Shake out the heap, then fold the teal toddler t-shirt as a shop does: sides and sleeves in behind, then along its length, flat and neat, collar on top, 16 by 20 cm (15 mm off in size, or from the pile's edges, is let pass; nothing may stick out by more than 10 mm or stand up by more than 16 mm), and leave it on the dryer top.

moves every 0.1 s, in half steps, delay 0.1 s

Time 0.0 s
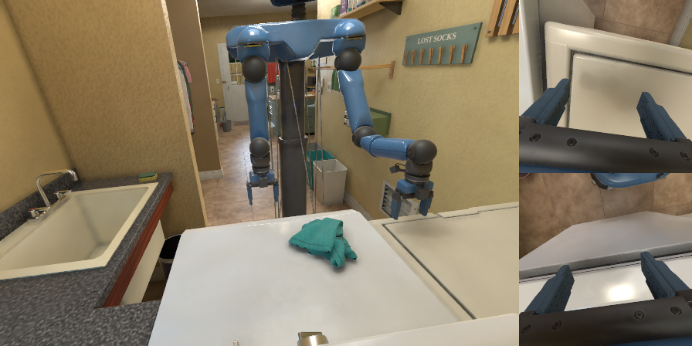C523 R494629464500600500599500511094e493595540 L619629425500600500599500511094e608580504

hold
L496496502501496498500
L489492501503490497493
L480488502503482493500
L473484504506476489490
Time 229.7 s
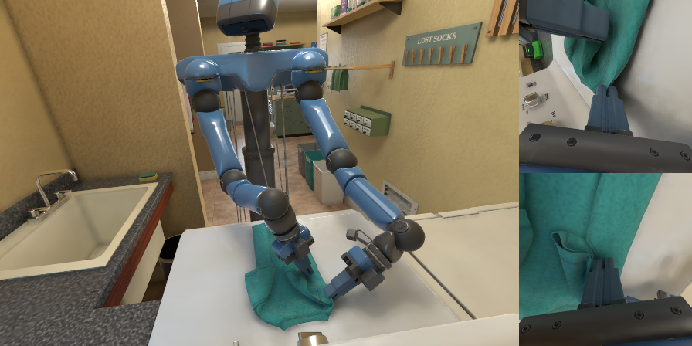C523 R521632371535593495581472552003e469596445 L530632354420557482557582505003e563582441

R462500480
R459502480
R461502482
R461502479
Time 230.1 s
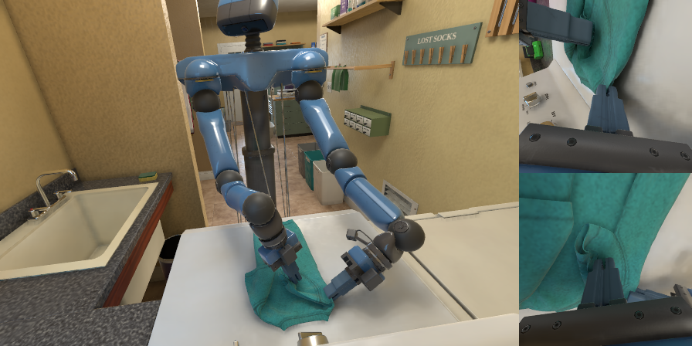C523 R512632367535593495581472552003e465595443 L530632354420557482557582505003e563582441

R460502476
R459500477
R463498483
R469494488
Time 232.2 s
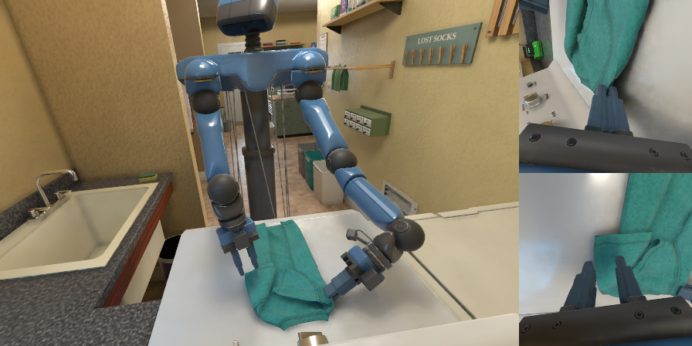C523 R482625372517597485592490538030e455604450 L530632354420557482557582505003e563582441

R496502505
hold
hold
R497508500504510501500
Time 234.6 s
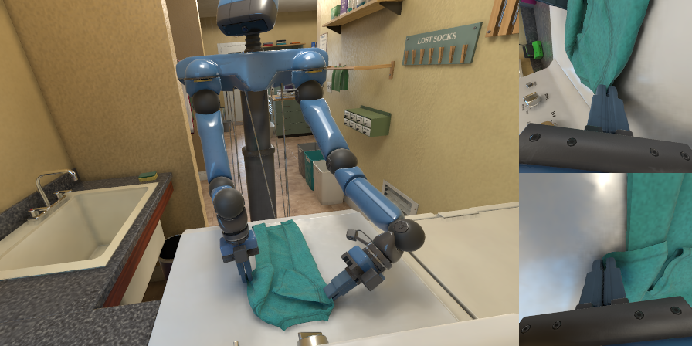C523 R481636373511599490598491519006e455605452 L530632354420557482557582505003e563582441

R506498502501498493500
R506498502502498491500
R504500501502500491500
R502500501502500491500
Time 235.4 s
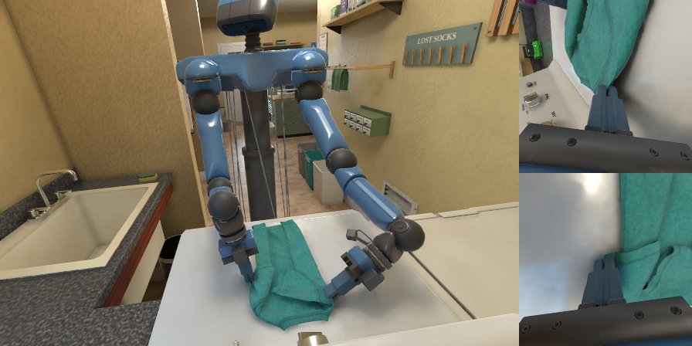C523 R482636374520598492597482519002e454605452 L530632354420557482557582505003e563582441

R504468498493500499500
R508458496491504498500
R512454494493510497500
R519454495497520495500
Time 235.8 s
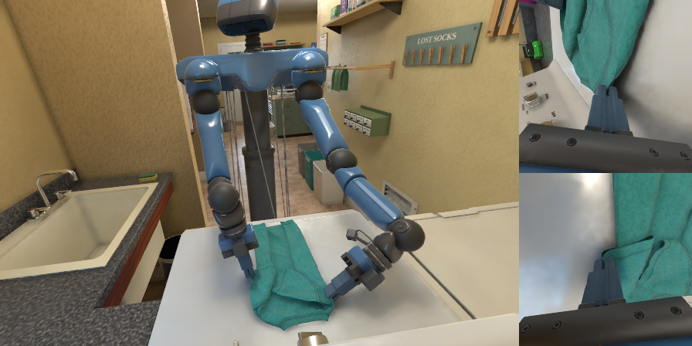C523 R483630373520597487597483519002e454605452 L530632354420557482557582505003e563582441

R523458493501528496500
R527464491504532495500
R533472491505534494500
R535484492505534494500
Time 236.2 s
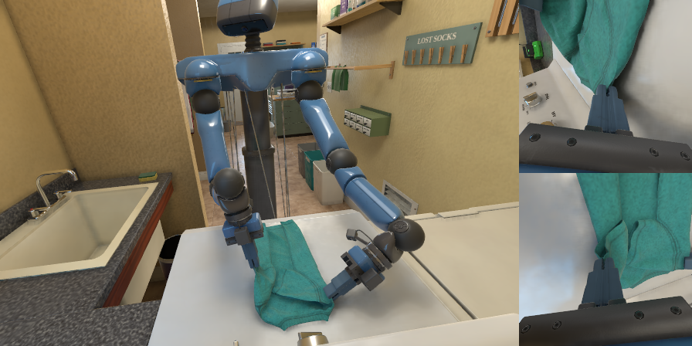C523 R488621371520596483598480500002e457603449 L530632354420557482557582505003e563582441

R535494492507532495500
R536502493508532496500
R537504492508532496500
R541506494509532495500
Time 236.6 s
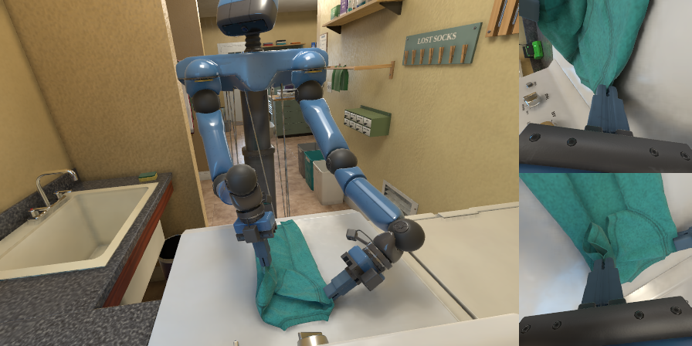C523 R496619369519597483594477474002e462599447 L530632354420557482557582505003e563582441

R542506493509532495500
R543512494508532496500
R545518495505532497500
R544526497503532497500
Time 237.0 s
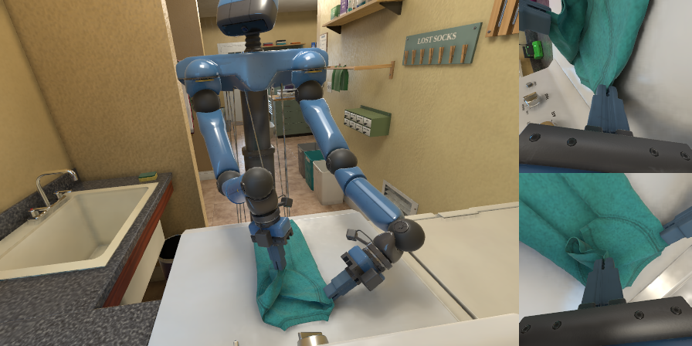C523 R505621368518597485584477451002e466596444 L530632354420557482557582505003e563582441

R542530495501530496500
R535528498501524496500
R524520499501518498500
R513510500
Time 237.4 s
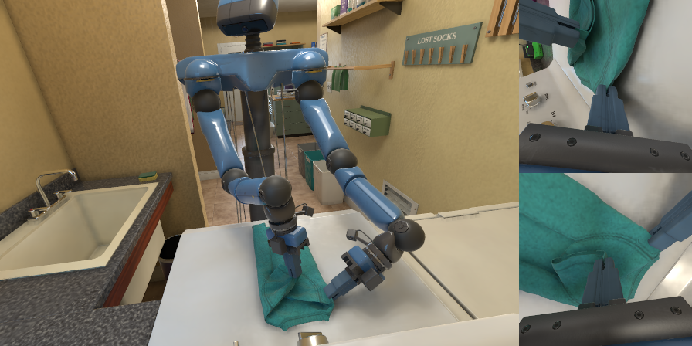C523 R514628367517597483570476433002e471595445 L530632354420557482557582505003e563582441

hold
hold
hold
hold
R503500500498500499500
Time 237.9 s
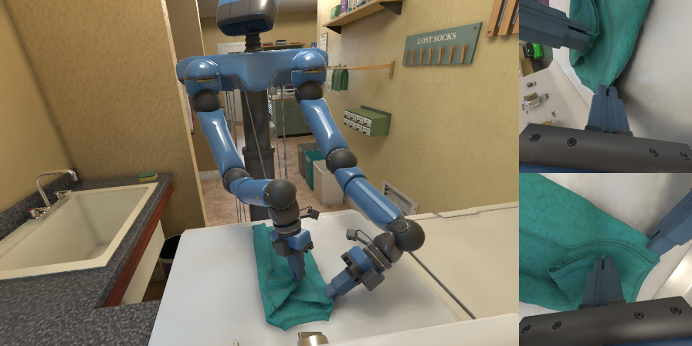C523 R516629367517597483568476431002e472595445 L530632354420557482557582505003e563582441

R508502499497498497500
R513502500497496495500
R514504501495494493500
R517504501493494492500
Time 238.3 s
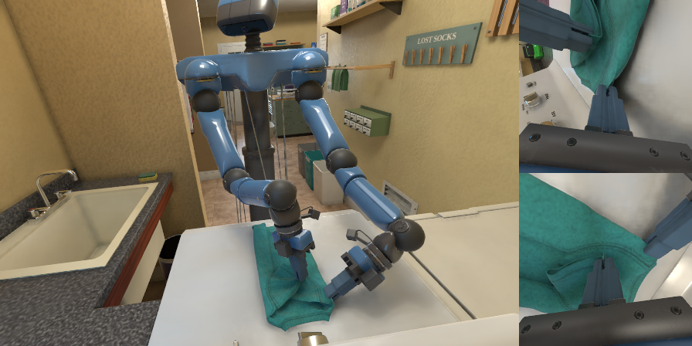C523 R518630366520596481569473433002e472595446 L530632354420557482557582505003e563582441

R517504501493494492500
R512504502494496495500
R507502501495498496500
R506500499
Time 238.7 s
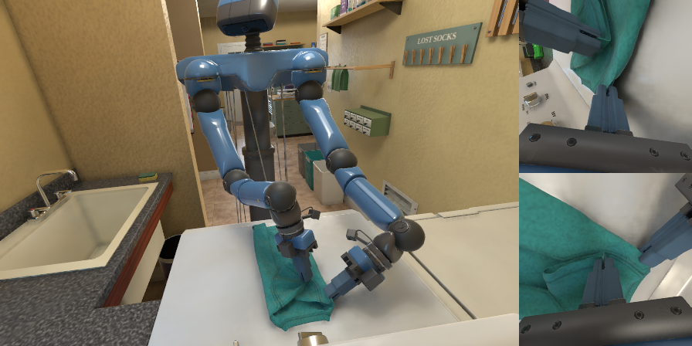C523 R521631366525594477570467437002e471597448 L530632354420557482557582505003e563582441

hold
hold
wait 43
R499502502500500500510
R499504502500500500518
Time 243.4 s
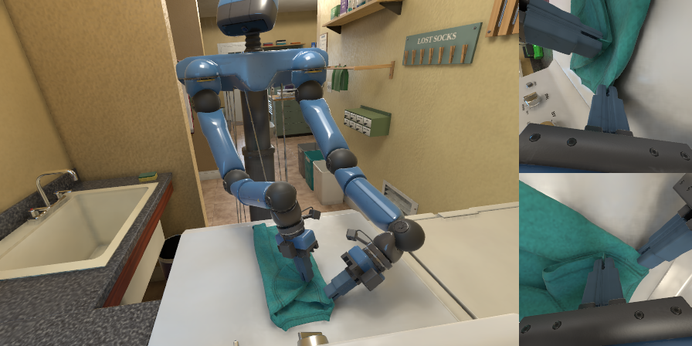C523 R521631366525594477570466437002e471597448 L530632354420557482557582505003e563582441

hold
R500502500
hold
hold
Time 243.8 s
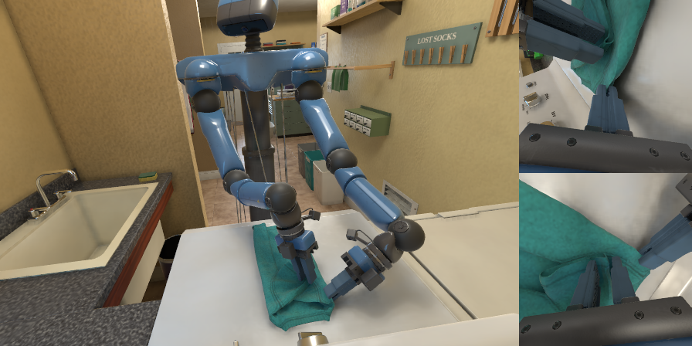C523 R521632366525594477570466437020e471597448 L530632354420557482557582505003e563582441

hold
R500496503
R497480503
R496466505500498500503
R492466501502492501500
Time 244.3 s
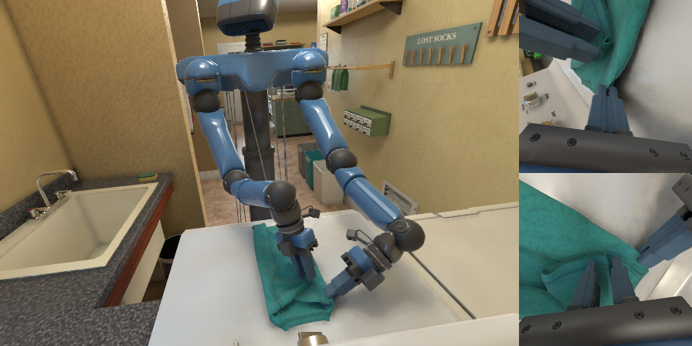C523 R521629367525594477570466437020e471597448 L530632354420557482557582505003e563582441

R486474499502484504504
R481482492501476506500
R476492486502472507500
R471496479502468507500
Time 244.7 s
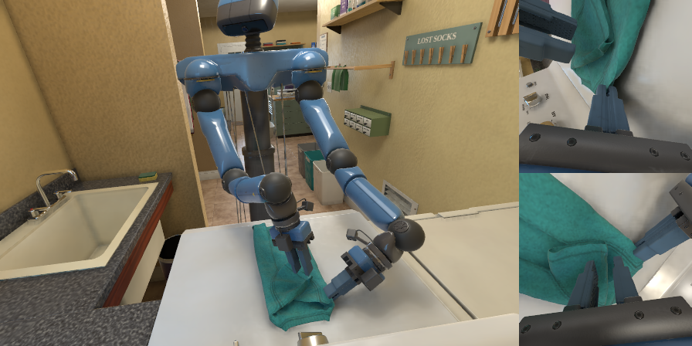C523 R518624366525595481579469448024e471595445 L530632354420557482557582505003e563582441

R468496477502468507500
R464496474502468507500
R463498473502468507503
R466498475502468507500
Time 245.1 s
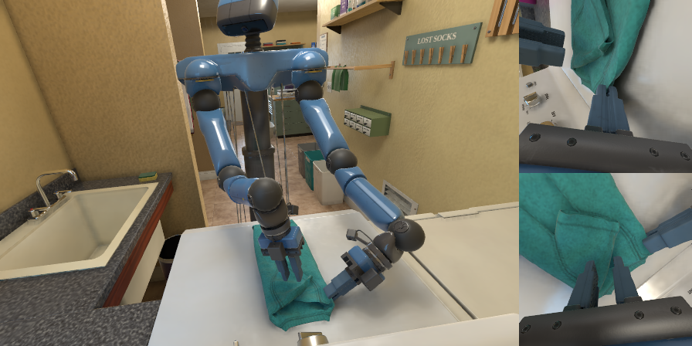C523 R510623360524597489591474468024e468589439 L530632354420557482557582505003e563582441

R466500475502468507504
R466504475502468507500
R463506476502468507500
R464508474502468507500
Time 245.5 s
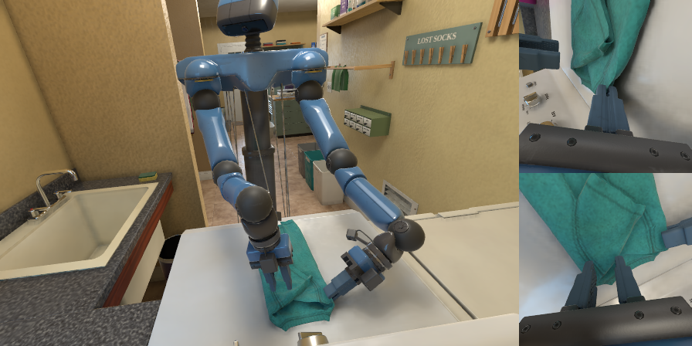C523 R502624355520598497597479491028e466582432 L530632354420557482557582505003e563582441

R466510472501470508500
R472510477501476506500
R478506485500484503500
R488502493500492503500
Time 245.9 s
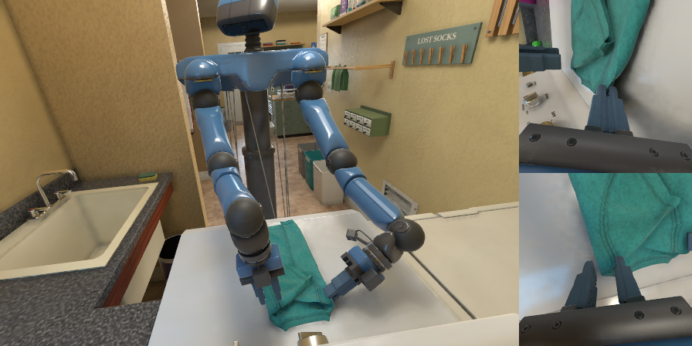C523 R496626350516599502598484511028e465572426 L530632353420557482557582505003e563582441

hold
hold
hold
hold
R506496505500508500500
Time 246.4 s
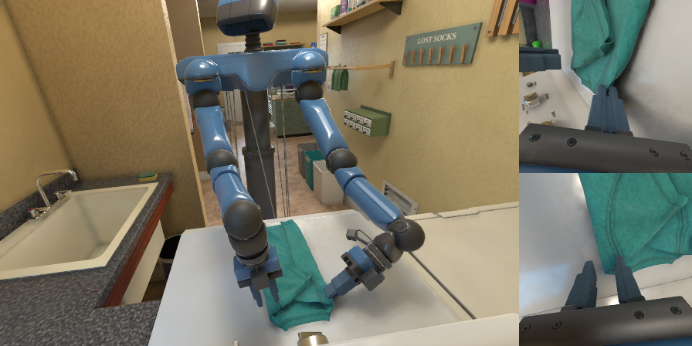C523 R495626349515599502598485513028e464570425 L530632354420557482557582505003e563582441

R513494513500516503495
R519492518502524504500
R524490522502530504491
R527492524501532506500
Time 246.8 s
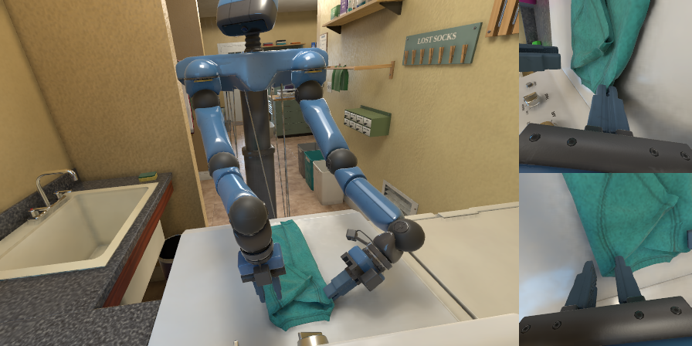C523 R497625351514599501599486502028e466573427 L530632354420557482557582505003e563582441

R526494526501534506488
R526496526502534504500
R526498526502532504496
R527498527501532506500
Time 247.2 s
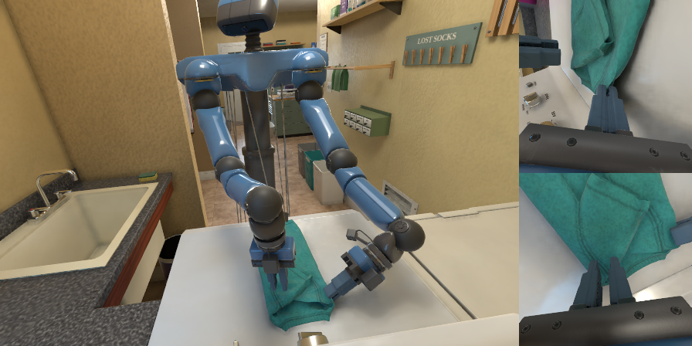C523 R503624356510599499597490477015e469578431 L530632354420557482557582505003e563582441

R527498527501532506500
R529500528502532504500
R530504529503532505497
R532508533503532505500
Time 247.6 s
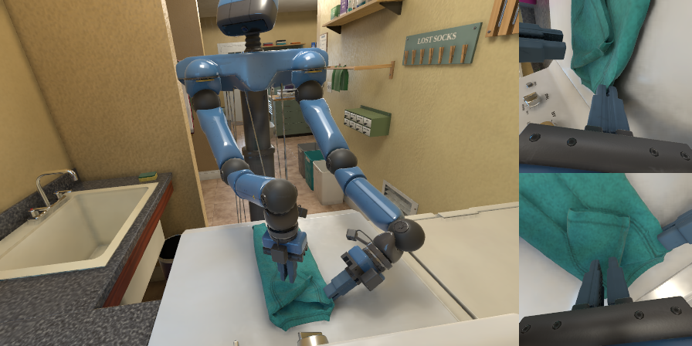C523 R509624362506600498588494454011e473581435 L530632354420557482557582505003e563582441

R532514533502532504500
R524524524500526503500
R513530513500520503500
R503532505500512503500
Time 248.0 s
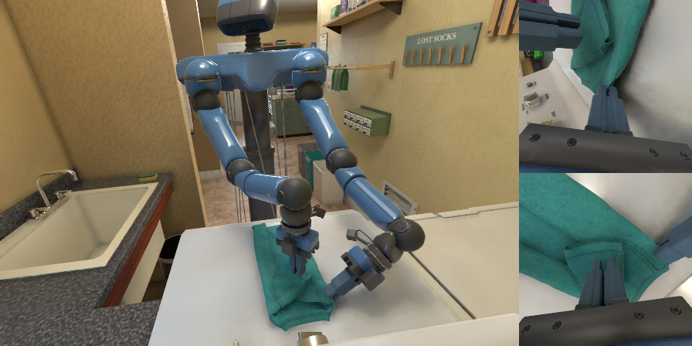C523 R516627368502600499576497435007e477584438 L530632354420557482557582505003e563582441

R499528502500504500509
R500518500500500500500
hold
hold
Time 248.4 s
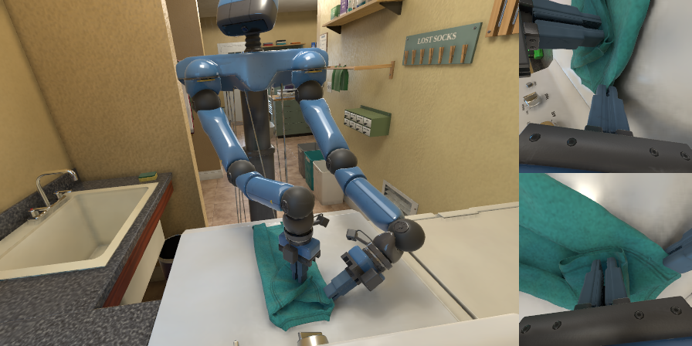C523 R516633369501600499572499431015e478585439 L530632353420557482557582505003e563582441

R499498502500500500512
hold
hold
R500500500
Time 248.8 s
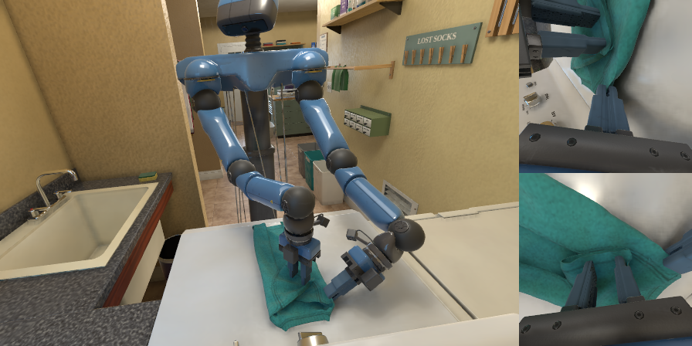C523 R516633369501600499572499431028e478585439 L530632354420557482557582505003e563582441

R500500500500500500512
hold
hold
hold
R500498500500500500512
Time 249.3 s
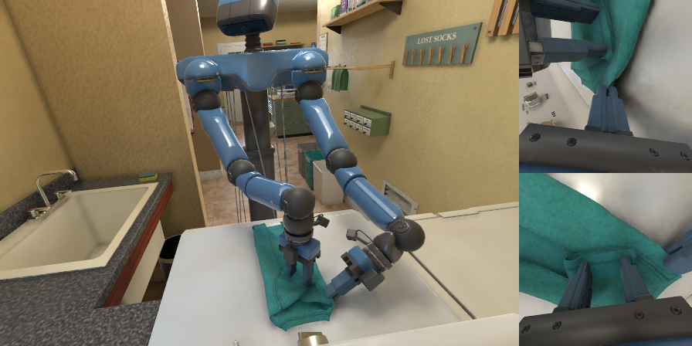C523 R516633369501600499572499431040e478585439 L530632354420557482557582505003e563582441

hold
hold
hold
R499500502500500500512
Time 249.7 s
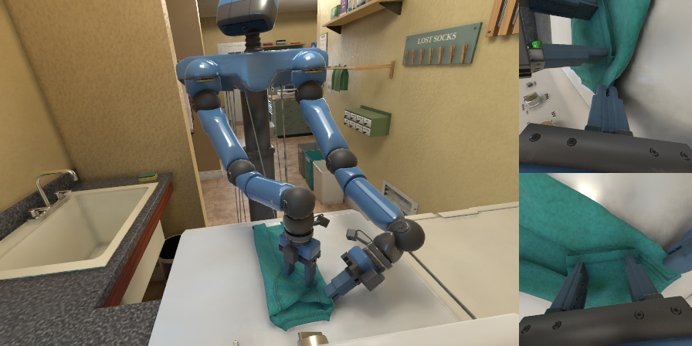C523 R516633369501600499572499431052e478585439 L530632354420557482557582505003e563582441

hold
hold
hold
R502500501500500500510
hold
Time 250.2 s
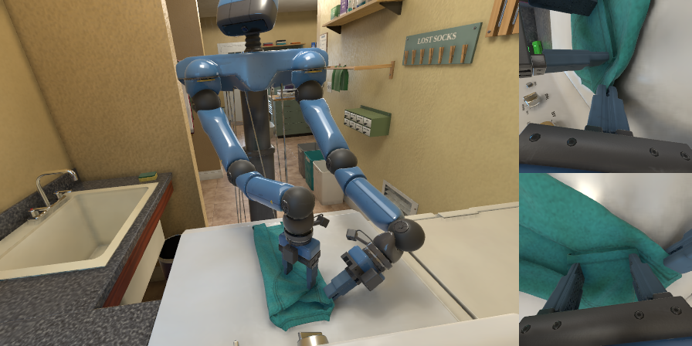C523 R516633369501600499572499431064e478585439 L530632354420557482557582505003e563582441

hold
R500498500
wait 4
R500482500
R500466500498498499495
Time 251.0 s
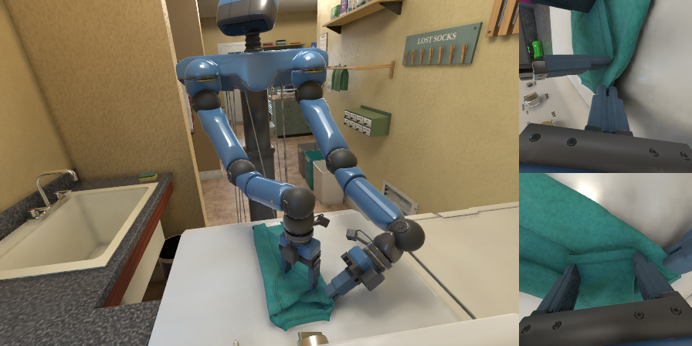C523 R516633369501600499572499431074e478585439 L530632354420557482557582505003e563582441

R498464499500490497500
R494474495500480497488
R488480486498474496500
R483486479498470496480
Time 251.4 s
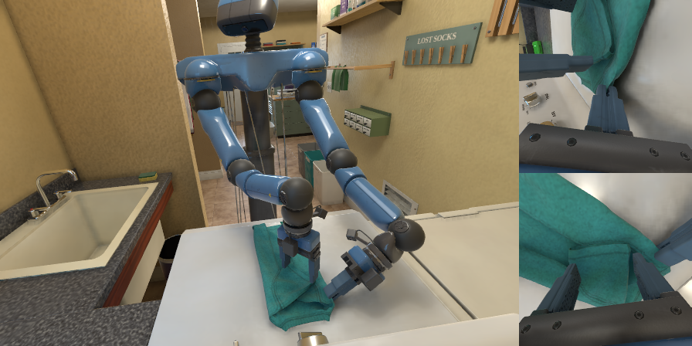C523 R516627368502600499577497436074e477584438 L530632354420557482557582505003e563582441

R477490474499468494500
R473494470499468494473
R469494468498468496500
R468496469498466496492
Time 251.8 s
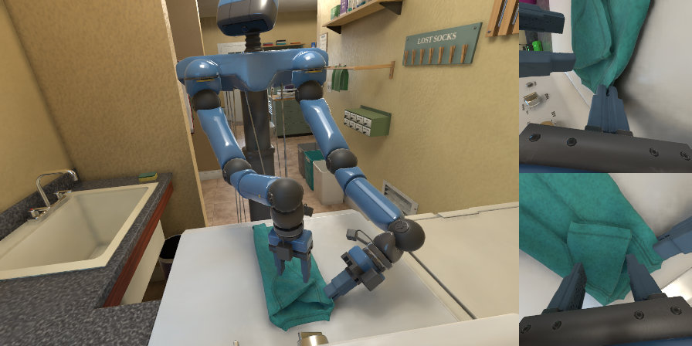C523 R511625363507600499590493457050e474581435 L530632354420557482557582505003e563582441

R470498471499466494500
R470500473499468494494
R472500475497468495500
R469504475497468495495
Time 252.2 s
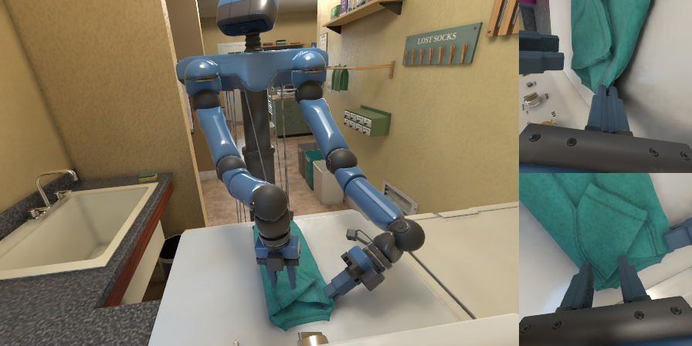C523 R504624356511599500598490481036e470577430 L530632354420557482557582505003e563582441

R467506474498468496500
R469508475498468496500
R474508482498474496500
R482506488500484497500
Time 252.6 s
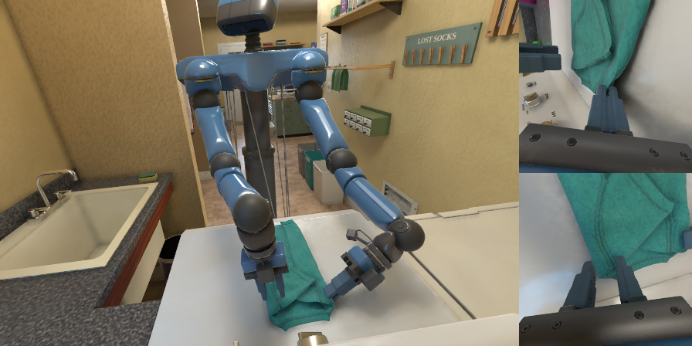C523 R497626351514599501599486505031e466572426 L530632354420557482557582505003e563582441

R491502492498492499500
R497498497
R500498503500500500500
hold
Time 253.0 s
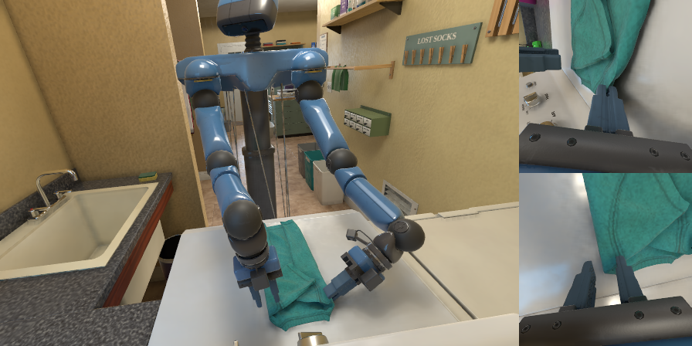C523 R495626349515599502598484514031e464570425 L530632354420557482557582505003e563582441

R500504500500500500496
R500518500500500503500
R499534502
R500536500
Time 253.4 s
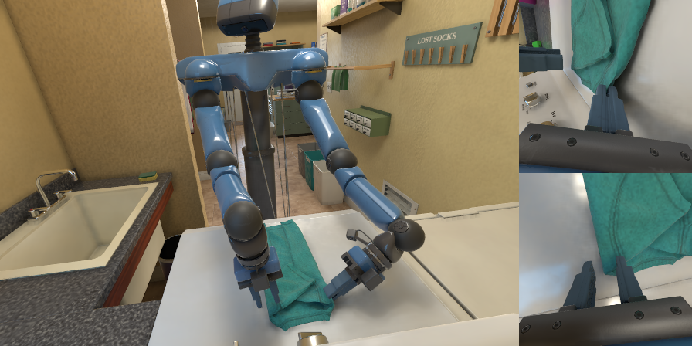C523 R495628349515599502598485513031e464570425 L530632354420557482557582505003e563582441

R498532499499500502500
R500522500
R502512501500500500495
R500504500500500497500
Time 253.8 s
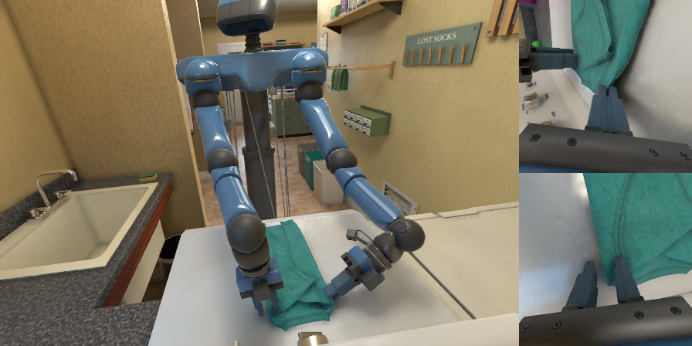C523 R495635349514599502598486514027e465569424 L530632353420557482557582505003e563582441

R500500500501500496495
R502500501501500493500
R504500501501500493495
R506500502502500491500
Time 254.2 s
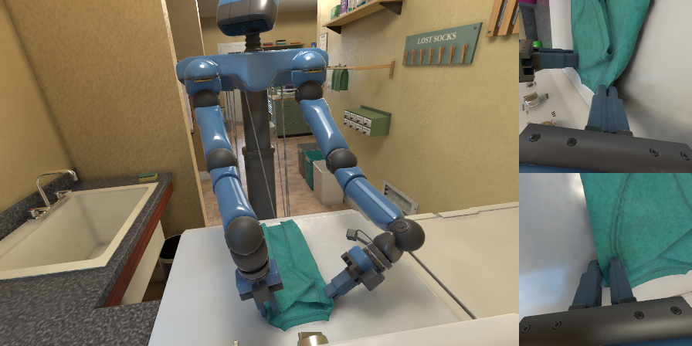C523 R495636349517599502598483513017e464569424 L530632354420557482557582505003e563582441

R506498502502500488496
R506500502501500486500
R504500501503500484495
R504500501501500486500
